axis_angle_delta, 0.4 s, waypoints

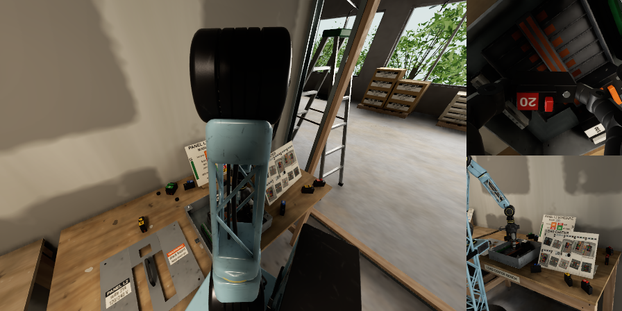R 240 -307 147, 5 3 -100, 85 52 6, 69, tips 0 -48 176, 30 94 176, 0 44 178, -30 95 177. Base. Camera -13 129 835, 44 -70 -56, -84 -53 0

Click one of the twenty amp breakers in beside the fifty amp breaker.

position: 6.8 5.0 -3.0; rotation: 0.02 -0.01 1.00 35.0; gripper: 5.4; thumb: 0.0 2.8 -0.6; index: 0.0 0.0 0.0; middle: 0.0 -4.4 -1.4; ring: 0.0 0.0 0.0
base: 0.0 0.0 0.0
